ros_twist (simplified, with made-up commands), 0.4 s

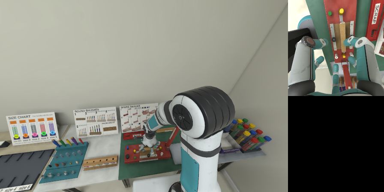R 385 98 208, 1 0 -100, 48 -88 1, 77, tips 0 -47 147, 44 -14 146, 27 37 146, -27 37 146, -43 -14 146. Base. Camera 28 178 958, 80 -9 -59, -11 -99 0

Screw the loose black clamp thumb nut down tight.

twist: {linear: {x: 0.022, y: 0.001, z: 0.123}, angular: {x: 0.01, y: 0.01, z: 1.89}}
gripper: {position: 0.099}
thumb: {thumb_x: 0.000, thumb_y: -0.015, thumb_z: 0.000}
index: {index_x: 0.018, index_y: -0.006, index_z: 0.000}
middle: {middle_x: 0.011, middle_y: 0.014, middle_z: 0.000}
ring: {ring_x: -0.011, ring_y: 0.014, ring_z: 0.000}
little: {little_x: -0.018, little_y: -0.005, little_z: 0.000}
cmd_vel: {linear: {x: 0.000, y: 0.000}, angular: {z: 0.000}}
